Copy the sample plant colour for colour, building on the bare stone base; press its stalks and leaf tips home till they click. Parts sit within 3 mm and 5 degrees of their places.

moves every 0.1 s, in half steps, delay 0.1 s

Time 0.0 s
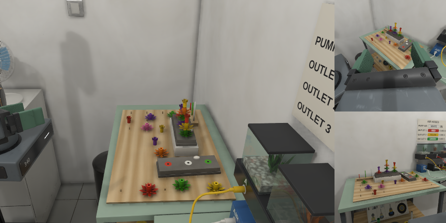C528 R426577389564507577576479439094e368524415

hold
B505500502
B516500508
B532500515
B546501522
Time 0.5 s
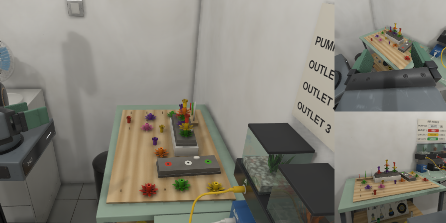C528 R431577390563507578577479440094e371524415

B554501526
B556502527
B553501525
B545501521
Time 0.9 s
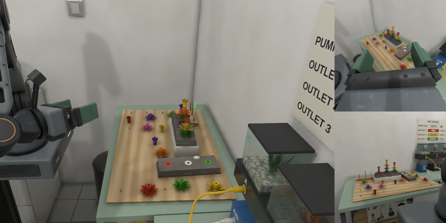C528 R457577399557507582581479446094e394524418

B532501514
B516500507
hold
hold
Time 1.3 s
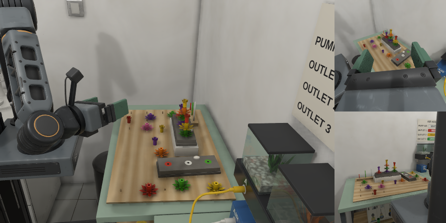C528 R470577403553507584583479449094e409524421

hold
hold
hold
R504502511492496495460
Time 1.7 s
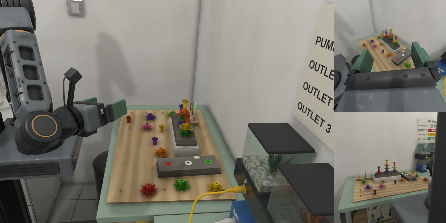C528 R470577403554507584583479448094e409524421

R510504524483490491460
R515506537476484487460
R517508541474482483500
R517508544474478483500
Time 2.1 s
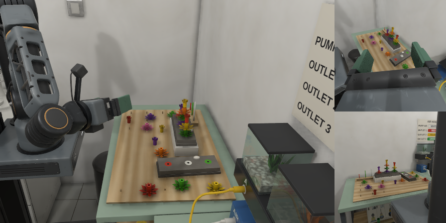C528 R472578409547514587585467459090e409524423

R517508544473478481460
R517508544473478481460
R517508541473478481461
R517506541474476480500
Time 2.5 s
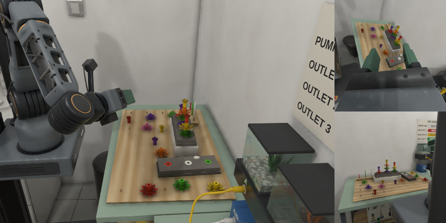C528 R476580418536526590584450481054e410523428

R517506541476476479500
R517508541478476478500
R516508539478476478500
R515506537478474478500
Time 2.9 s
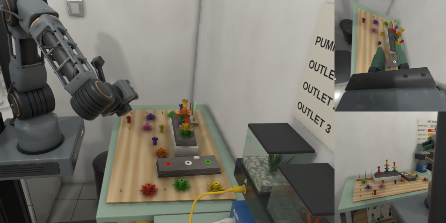C528 R480582428524538589575435508028e412522432

R515506537479474480500
R515508537481474479500
R515506537481474479500
R517506536481472479500
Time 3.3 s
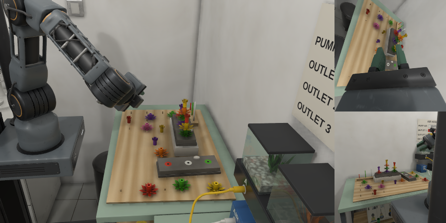C528 R483583436513549586560427532028e413522435

R517506536482472478500
R516508535484472477500
R514506536484472477500
R514506536485470479500
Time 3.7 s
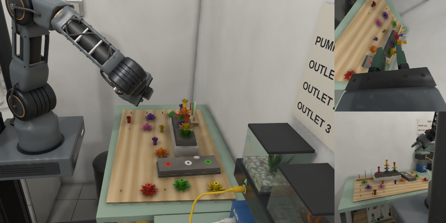C528 R486585442505557582542424550028e414522437

R516506535485470479500
R518506534485470479500
R515506533485470479500
R515504533488470479500
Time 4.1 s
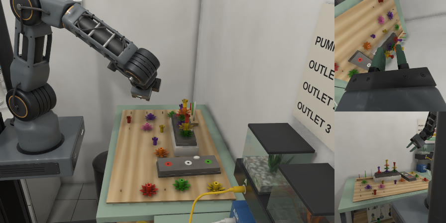C528 R489586450497566575517426565028e416522439

R515506533488470479500
R515506533488468479500
R515506533488468479500
R517504532489468478500
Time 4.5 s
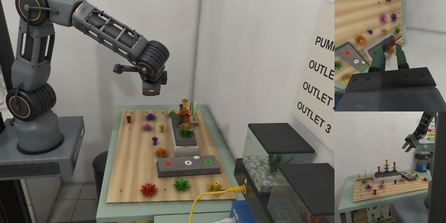C528 R492587457491573568490432572028e418522441

R517504532490468480500
R517506532490468480500
R517506532490468480500
R515506533490466480500
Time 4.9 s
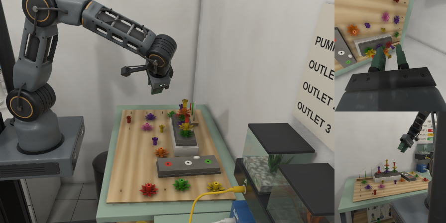C528 R496589464488579560464440572028e421523444

R515504533490466480500
R517506532490466480500
R518506531491466482500
R516506530491466482500
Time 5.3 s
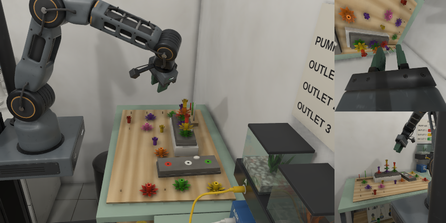C528 R499590470485585550439452563028e424524447

R516506530491466482500
R516506530491466482500
R517506532493466481500
R517508532494466482500
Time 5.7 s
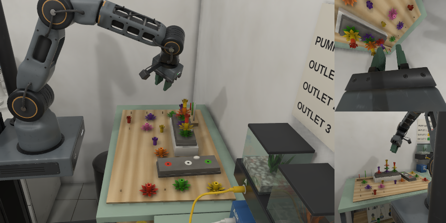C528 R503591477485590541419465547028e427526450

R516508530492466484500
R517508529492464484500
R516508530492464484500
R516508530492466484500
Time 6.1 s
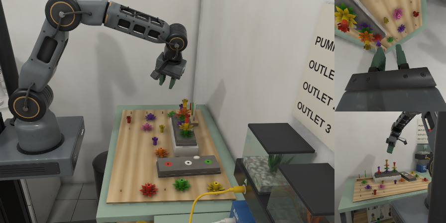C528 R506593484487593533406478526028e430527453

R516508527492464484500
R516510527495464484500
R515510529496466486500
R510506517497480490500
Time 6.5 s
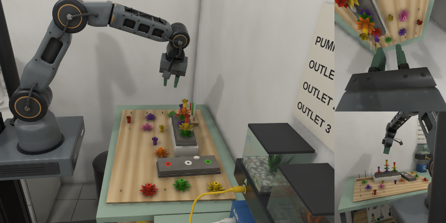C528 R509595490490596526401490501028e433529457

hold
hold
R500498500500500500500
hold
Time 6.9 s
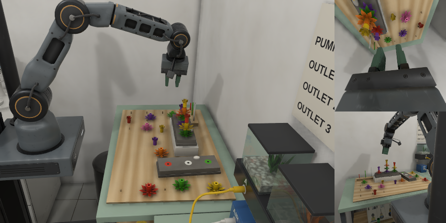C528 R510595491492597524400493495028e434530458

R501500502499498498500
R506506510497486495500
R512510523496472489500
R516512530494464485500
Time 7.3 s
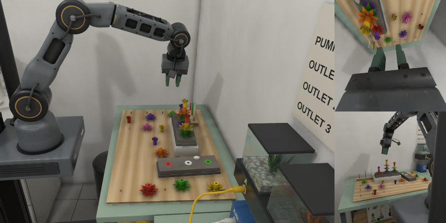C528 R511596493493597522401495488028e434530458

R516512530494462485500
R517512529494464485500
R516514527494464485500
R516514527494464485500
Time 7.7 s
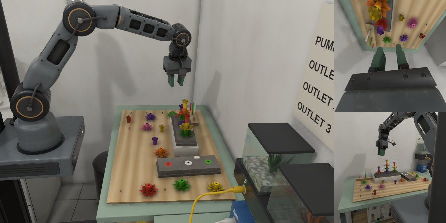C528 R515599499498599516408504462028e437532462

R516514527494464485500
R516516527492464486500
R516516527492464486500
R514516527494464485500
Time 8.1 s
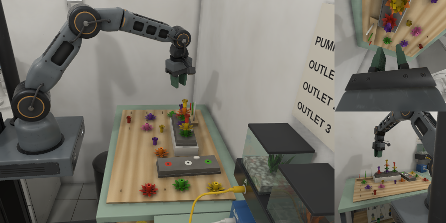C528 R518602505505599511422510439028e439535466

R514516527494462485500
R515518526493464488500
R515520526493464488500
R515520526492464486500
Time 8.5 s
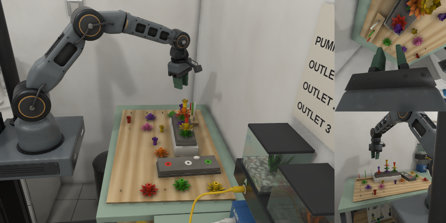C528 R521606511512599508445513417028e441538470

R514518524494464485500
R514520524494462485500
R514522524492462486500
R513522525492464486500
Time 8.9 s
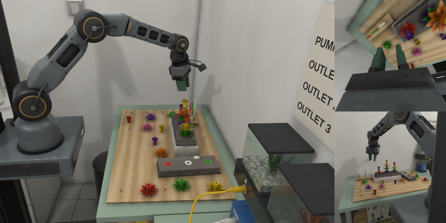C528 R524610516520598507471513405028e442540473

R514522527492464486500
R514520524492464486500
R514520524492464486500
R514522524492464486500
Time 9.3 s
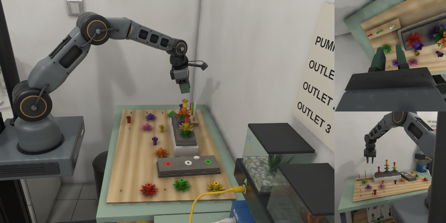C528 R527614521527596507495509401028e443542476

R513522522492464486500
R512522521492464486500
R512524523493466488500
R513534525495480491500
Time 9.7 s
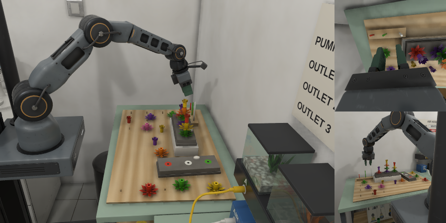C528 R530619526534594510522502402028e444544478

R512542523498492497500
R508530516
hold
hold
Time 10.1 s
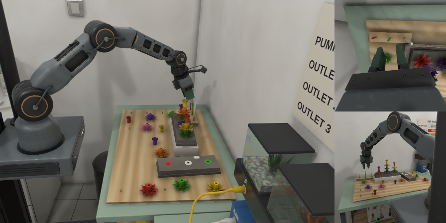C528 R532626530536593510528500404028e447549481

hold
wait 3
R502500499
hold
hold
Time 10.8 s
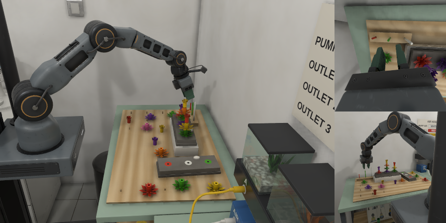C528 R532626530536593510528500404028e447549481

hold
R508518505500500500496
R517536509
R518554510
R511556507
